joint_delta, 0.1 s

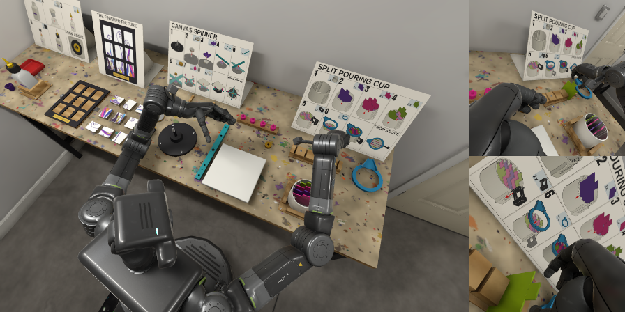R joints 98 27 -53 61 38 -80 6, 767 -290 113, 13 -36 -92, 98 17 7, 26, tips 15 18 124, 15 75 125, 6 43 74, -10 40 66, -21 39 59. L joints 82 31 -22 107 83 -85 79, 527 67 263, -18 -87 -46, -98 13 13, 96, tips 15 12 123, 21 -106 124, 4 -106 125, -13 -107 122, -28 -104 102. Torso joints 141. Camera 194 -228 899, 38 28 -88, 56 -83 -2

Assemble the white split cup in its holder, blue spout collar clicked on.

R488506492508501511510500t500500500i500499500m500500500r500500500l500500499 L499500500500500501499500
